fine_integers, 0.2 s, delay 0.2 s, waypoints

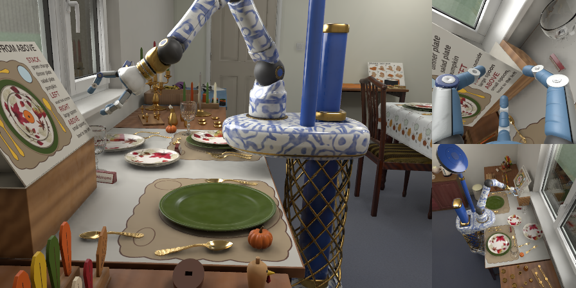R 594 321 279, 80 7 -60, -60 -5 -80, 74, tips 0 -45 147, 39 23 147, -39 23 147. Base. Camera 260 1462 457, 0 -97 -25, -100 0 2
59373,32051,27948,-17260,15788,-7914,7373,0,-4482,14659,3885,2266,14673,-3871,2256,14673,0,0,0

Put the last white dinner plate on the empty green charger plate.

65340,23575,28083,-17321,16130,-7868,7396,0,-4469,14657,3840,2254,14665,-3816,2245,14666,45,50,1
